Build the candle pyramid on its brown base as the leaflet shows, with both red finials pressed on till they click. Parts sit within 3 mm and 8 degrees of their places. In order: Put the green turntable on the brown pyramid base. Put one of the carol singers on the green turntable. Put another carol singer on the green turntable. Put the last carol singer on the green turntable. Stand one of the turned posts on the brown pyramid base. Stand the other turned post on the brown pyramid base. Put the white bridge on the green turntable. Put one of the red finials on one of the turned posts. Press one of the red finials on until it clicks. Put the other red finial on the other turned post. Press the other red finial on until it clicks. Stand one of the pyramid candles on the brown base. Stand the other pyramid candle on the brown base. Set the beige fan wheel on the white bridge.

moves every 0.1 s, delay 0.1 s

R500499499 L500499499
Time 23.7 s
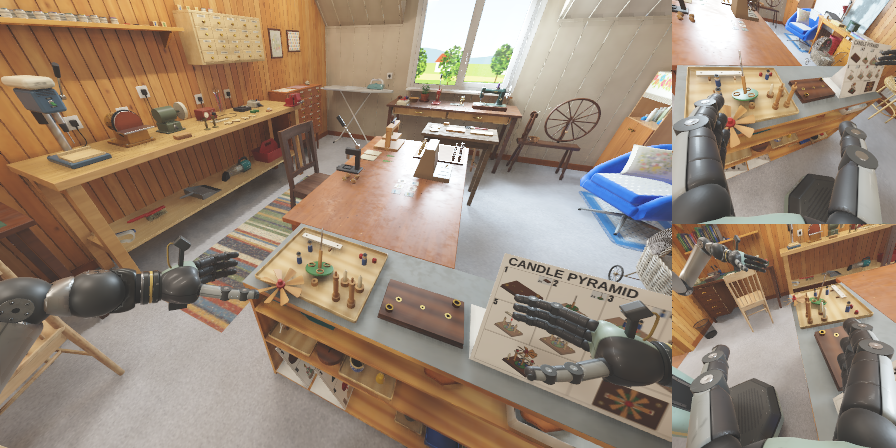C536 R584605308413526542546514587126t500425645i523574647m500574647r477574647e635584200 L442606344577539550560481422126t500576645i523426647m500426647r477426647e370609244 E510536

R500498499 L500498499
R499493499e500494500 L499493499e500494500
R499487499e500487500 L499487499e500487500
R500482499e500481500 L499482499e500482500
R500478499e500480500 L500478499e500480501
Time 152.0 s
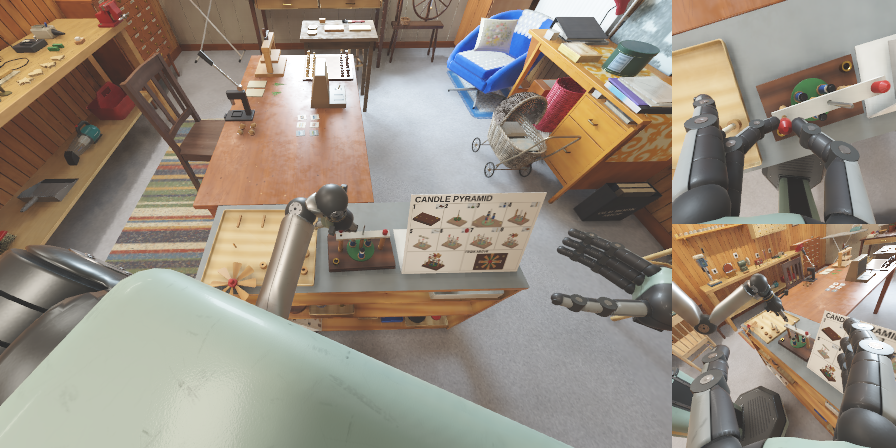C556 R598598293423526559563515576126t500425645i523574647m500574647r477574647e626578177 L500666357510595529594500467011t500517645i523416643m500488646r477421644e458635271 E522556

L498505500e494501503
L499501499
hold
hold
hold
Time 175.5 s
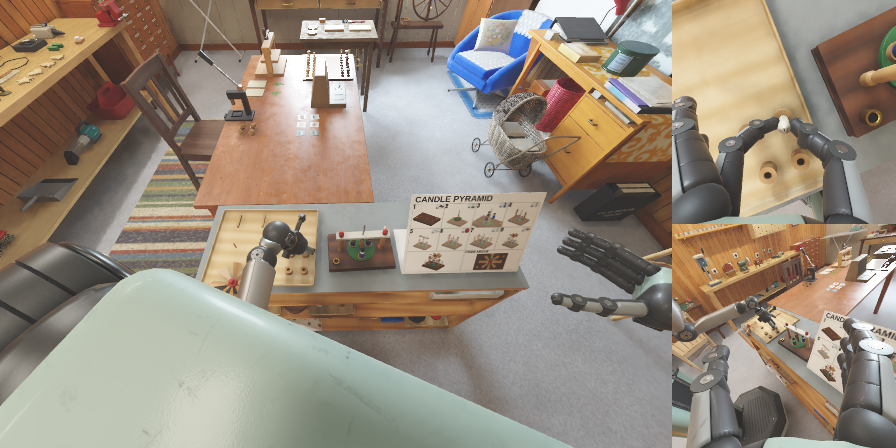C556 R598598293423526559563515576126t500425645i523574647m500574647r477574647e626578177 L467694354517593533589500455008t500514645i523405635m500488646r477406636e448636247 E522556

Li500507504r500507504
Li500507504r500507504
L499497499i500507504r500507504
L499494499i500507504r500507504
L499490499i500507503r500507503
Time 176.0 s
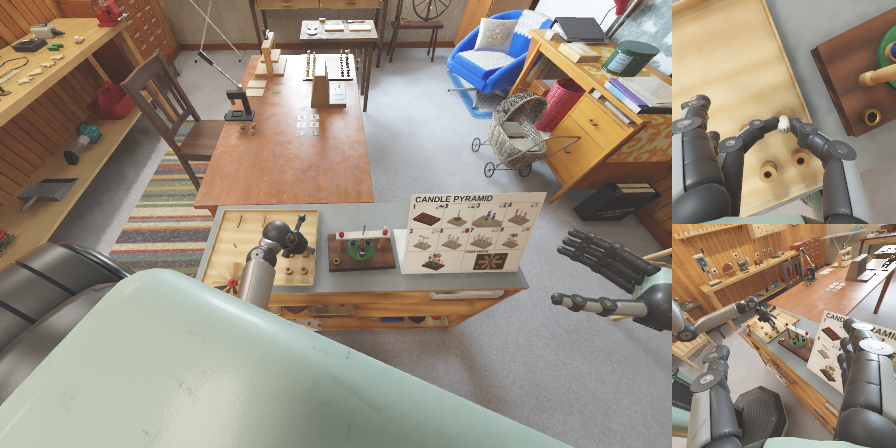C556 R598598293423526559563515576126t500425645i523574647m500574647r477574647e626578177 L467694354517593533589500455008t500514645i523415642m500488646r477416642e448636247 E522556

L500487499
L510485494i500504502
L523485489
L533486484499500501500
L540487481
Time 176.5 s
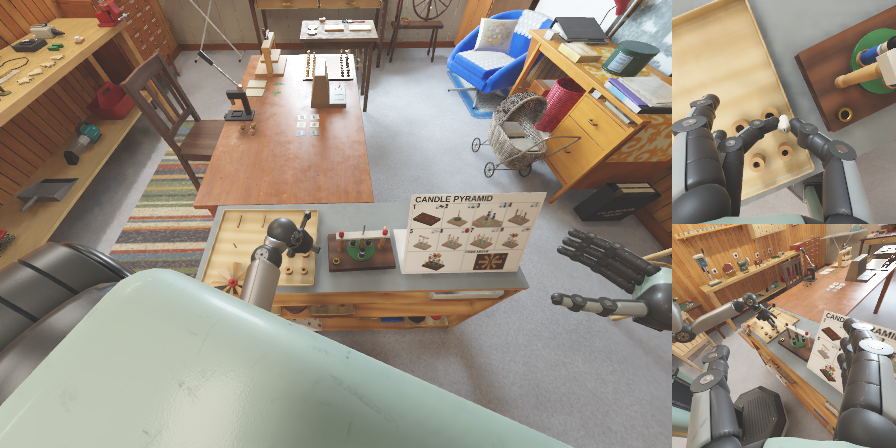C556 R598598293423526559563515576126t500425645i523574647m500574647r477574647e626578177 L474687351517593533589500455008t500514645i523422645m500488646r477422645e448636245 E522556

L542487480
L541489480
L530497484499500500500
L518505490
L508506496
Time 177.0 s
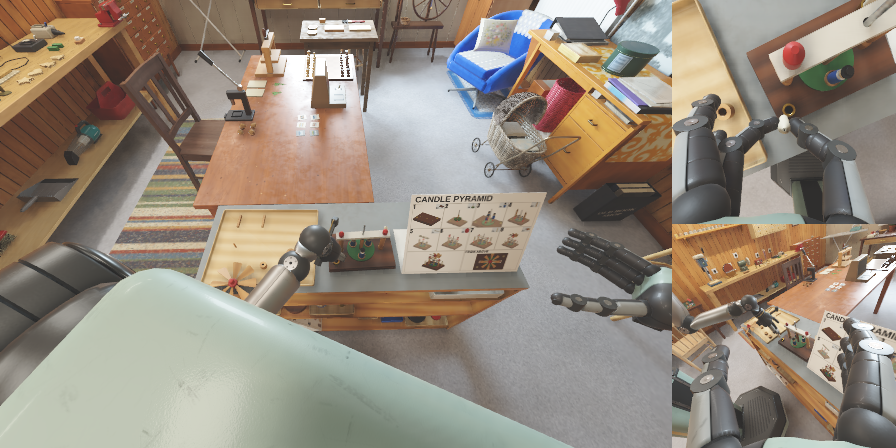C556 R598598293423526559563515576126t500425645i523574647m500574647r477574647e626578177 L493683342515594532590501456008t500514645i523423645m500488646r477422645e431636252 E522556

L502503498
L499501499
hold
hold
hold
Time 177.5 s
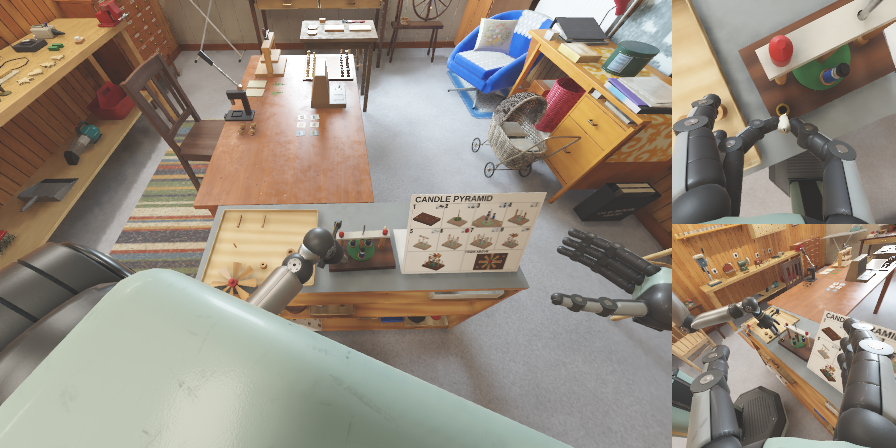C556 R598598293423526559563515576126t500425645i523574647m500574647r477574647e626578177 L495684341515594531589500455008t500514645i523423645m500488646r477422645e430636253 E522556

L500500500
L500501501
L500502503501500500500
L500502504
L500502504501500500500
L500502504e495500507
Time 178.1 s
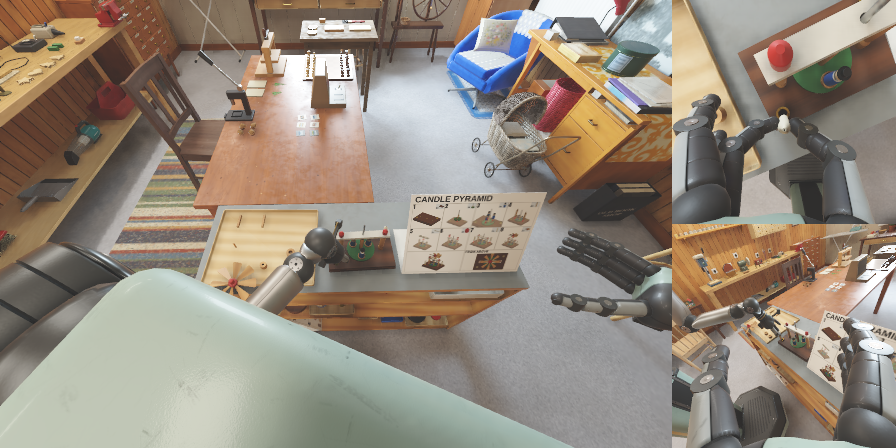C556 R598598293423526559563515576126t500425645i523574647m500574647r477574647e626578177 L496685343515593532589501455008t500514645i523423645m500488646r477422645e430636254 E522556

L500502503501500500500e495500506
L499503502
L499503500
L499503499
L499503499
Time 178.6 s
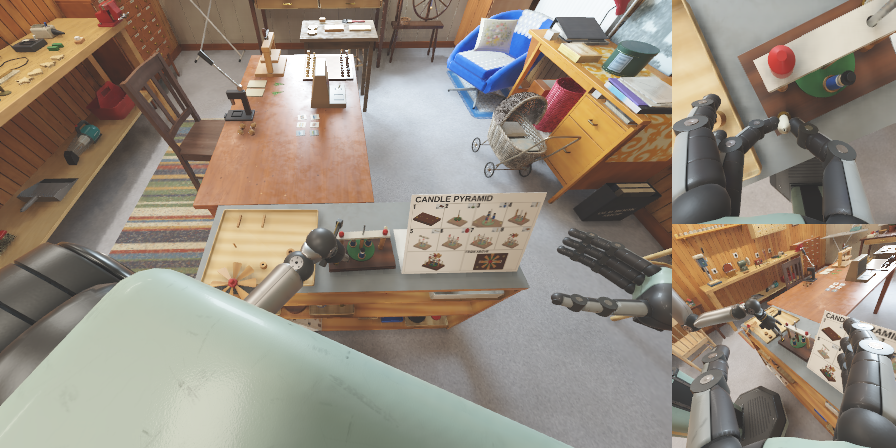C556 R598598293423526559563515576126t500425645i523574647m500574647r477574647e626578177 L496687344515593533589502455008t500514645i523423645m500488646r477422645e429636256 E522556

L499504500
L499505500
L499505499
L499504499
L499504499
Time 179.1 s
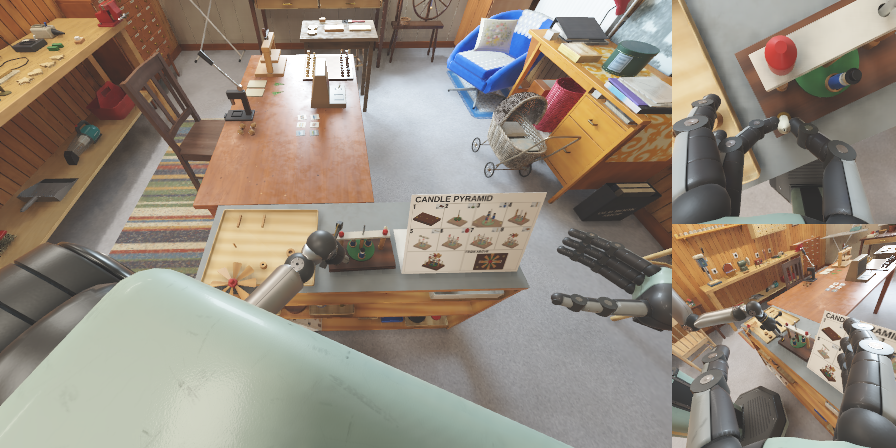C556 R598598293423526559563515576126t500425645i523574647m500574647r477574647e626578177 L496690344515593533589502455008t500514645i523423645m500488646r477422645e429636256 E522556

hold
L499499500
hold
L499500500
hold
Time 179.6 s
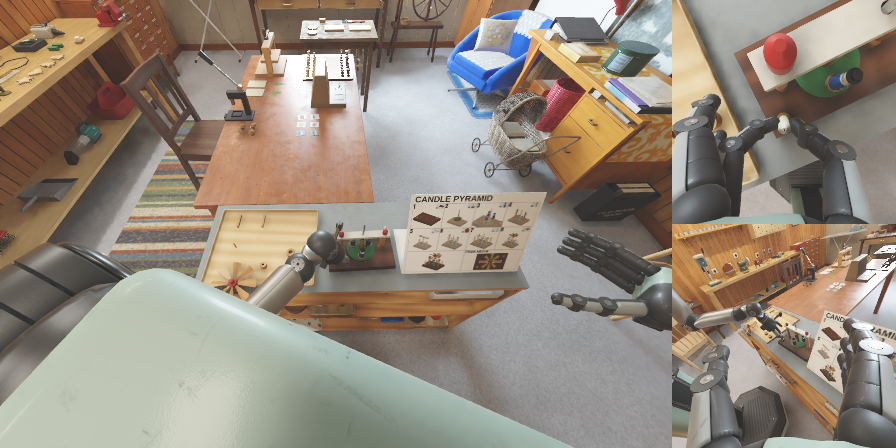C556 R598598293423526559563515576126t500425645i523574647m500574647r477574647e626578177 L496690344515593533589502455008t500514645i523423645m500488646r477422645e429636257 E522556

hold
hold
Lt500490496m500514494
Lt500496499m500506498
Lt500501500m500500501
Lm500499500
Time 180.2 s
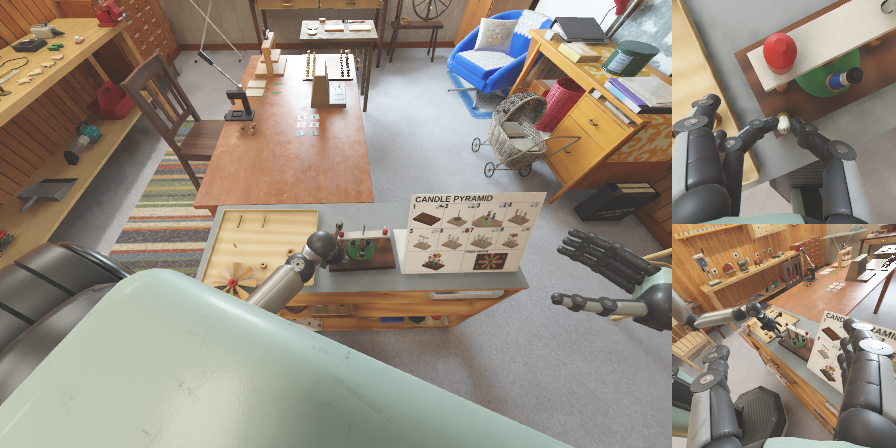C556 R598598293423526559563515576126t500425645i523574647m500574647r477574647e626578177 L496690344515593533589502455010t500515645i523423645m500487647r477422645e429636257 E522556

Lt500501500
Lt500501500m500500499
Lt500502500i500498499m500498500r500498499
Lt500505500m500495500
hold
Lt500503500i500490494m500497500r500490495
Li500485491r500487493
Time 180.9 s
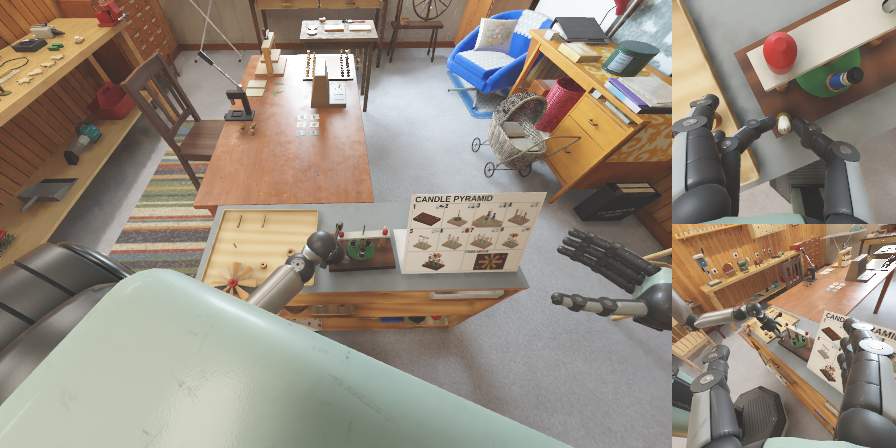C556 R598598293423526559563515576126t500425645i523574647m500574647r477574647e626578177 L496690344515593533589502455018t500519645i523421645m500483646r477421644e429636256 E522556

Li500484490r500483490
Li500486490r500486490
Li500490493r500490493
Lm500499500r500494495
L498499499t500501500i500496497
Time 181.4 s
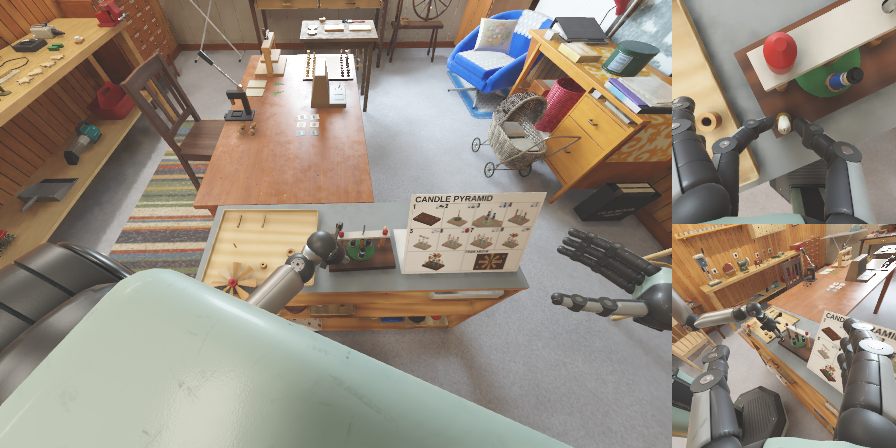C556 R598598293423526559563515576126t500425645i523574647m500574647r477574647e626578177 L496690344515593533589502455021t500520645i523401632m500482647r477401632e429636256 E522556

L494498493501499500500t500504500m500496500r500499499
L489497484501497499500r500497497
L479495475501494499500
L469494468501491499500
L458495474502489499500
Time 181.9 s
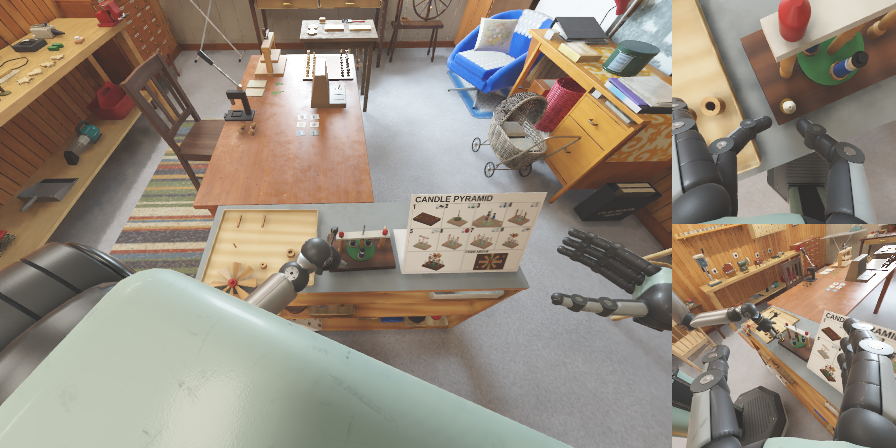C556 R598598293423526559563515576126t500425645i523574647m500574647r477574647e626578177 L491689338514593535591502460027t500523645i523398629m500478647r477400631e421633252 E522556

L450497484502487499500e462482480
L447499491502487500500e472482474
L446500493502487500500e482483467
L445499493502486499500e489483463
L443499493502486499500e494483462
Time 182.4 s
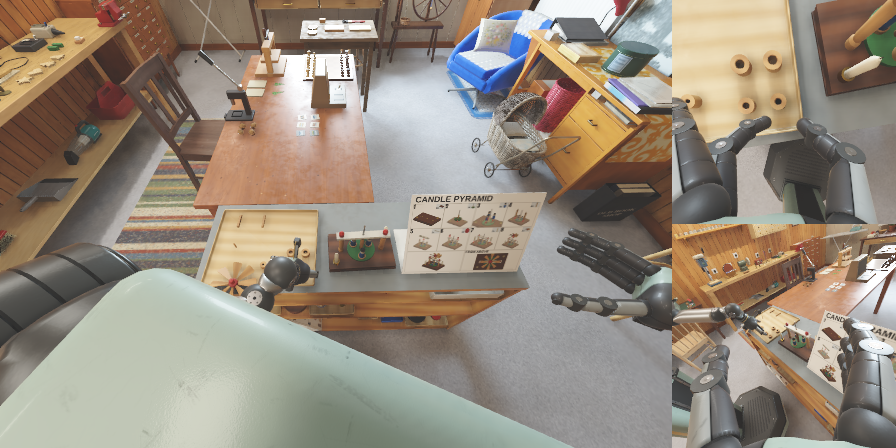C556 R598598293423526559563515576126t500425645i523574647m500574647r477574647e627578177 L465687329506591541598502482028t500524645i523398629m500478647r477400631e404624238 E522556

L443499493503486500500e499484464
L443499494503486500500e501485468
L445499494502486499500e501485474
L444500494502487499500
L445500494502487500500
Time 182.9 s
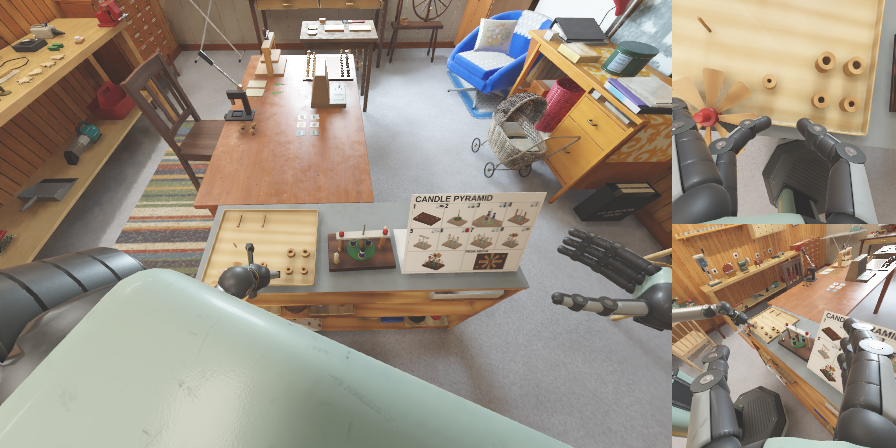C556 R598598293423526559563515576126t500425645i523574647m500574647r477574647e626578177 L434686326495589545600501509028t500524645i523398629m500478647r477400631e403615219 E522556

L446500494502487500500e499490486
L456504495502489500500e498493492
L470509497501492500500
L483510499
L495506500501499500500
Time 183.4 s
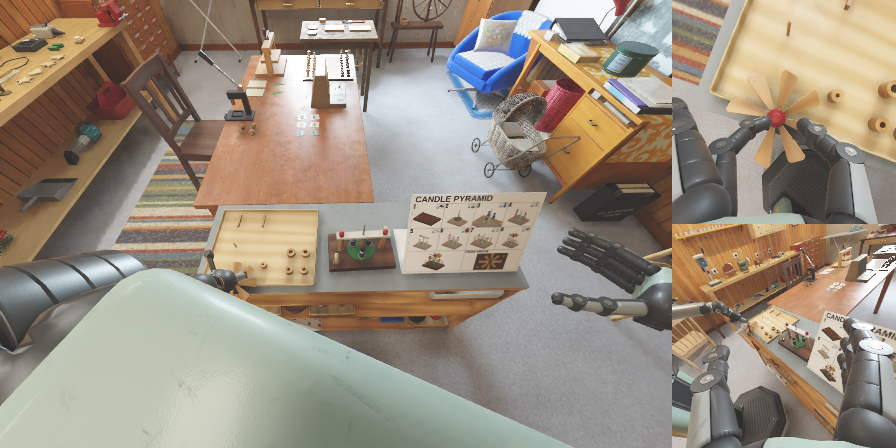C556 R598598293423526559563515576126t500425645i523574647m500574647r477574647e627578177 L409688323486588546596500529029t500524645i523398629m500478647r477400631e404611212 E522556

L499502500
L500500500500500500500
hold
hold
hold
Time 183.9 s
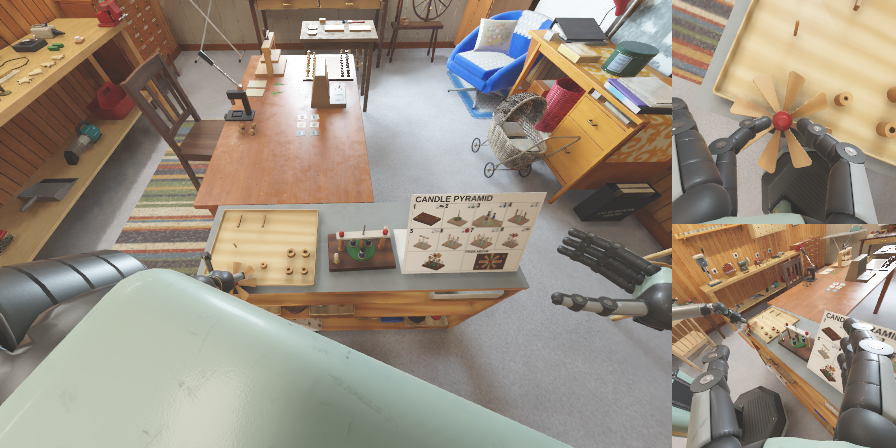C556 R598598293423526559563515576126t500425645i523574647m500574647r477574647e627578177 L408690323486587546595500530029t500524645i523398629m500478647r477400631e404611212 E522556

hold
hold
L500500500
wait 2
L499505500499500500500
L498510500497500500500
L498511501497500499500
L498510501497499499500
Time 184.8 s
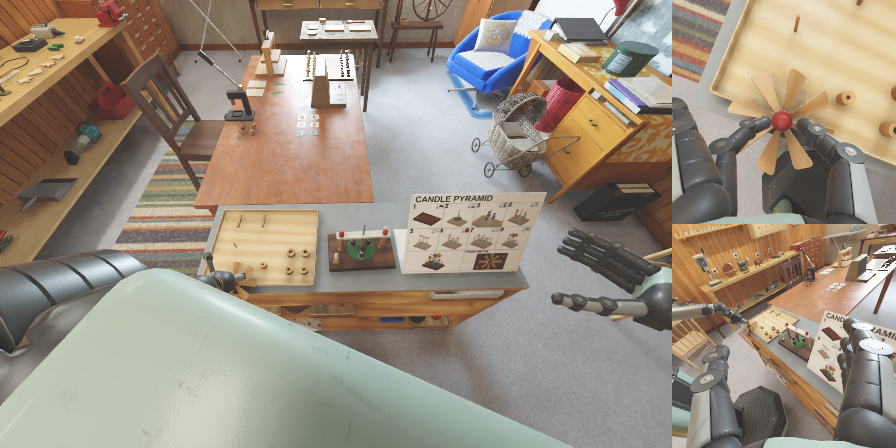C556 R598598293423526559563515576126t500425645i523574647m500574647r477574647e626578177 L408692323486589544595500530029t500524645i523398629m500478647r477400631e404613215 E522556

L499506501
L499502500
hold
Lt500498500m500502500r500498498
Lt500495500m500505500
hold
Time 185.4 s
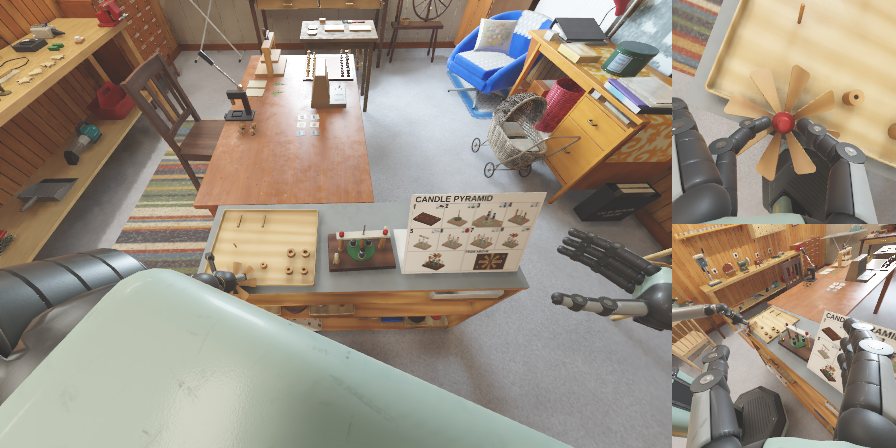C556 R598598293423526559563515576126t500425645i523574647m500574647r477574647e626578177 L408695324486590542595500531028t500524645i523398629m500478647r477400631e405614216 E522556

Lt500495500m500505500r500497497
Lt500495500m500505500
Lt500495500m500505500
Lt500495500m500505500
Lt500495500m500502500
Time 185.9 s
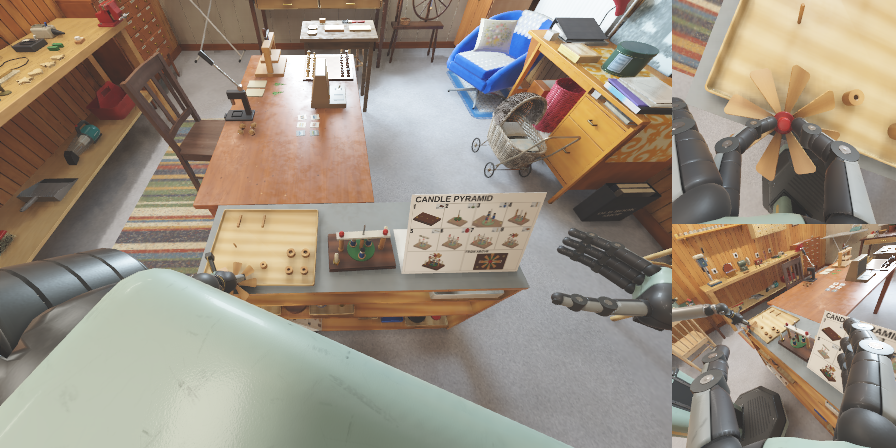C556 R598598293423526559563515576126t500425645i523574647m500574647r477574647e627578177 L408695324486590542595500531014t500517645i523398629m500485647r477401632e405614216 E522556

Lt500497499m500505498r500497497
Lt500494497i500503502m500511495r500499499
Lt500491496i500506505m500516493r500503502
Lt500491496i500506505m500515494r500505504
Lt500490496i500506505m500515494r500506504
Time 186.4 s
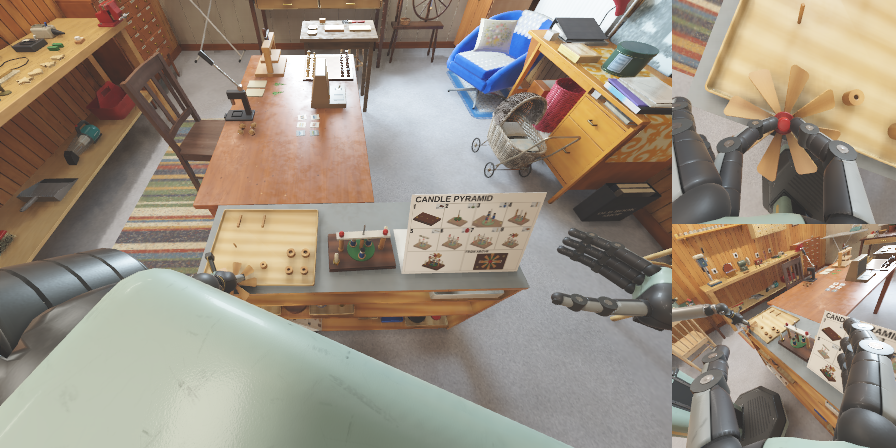C556 R598598293423526559563515576126t500425645i523574647m500574647r477574647e627578177 L408695324486590542595500531011t500515645i523402633m500487646r477405636e405614216 E522556

Li500506505r500504502
Li500507505r500502501
L499499500i500507504
L499493499
L500484499i500505503r500496498e496496498
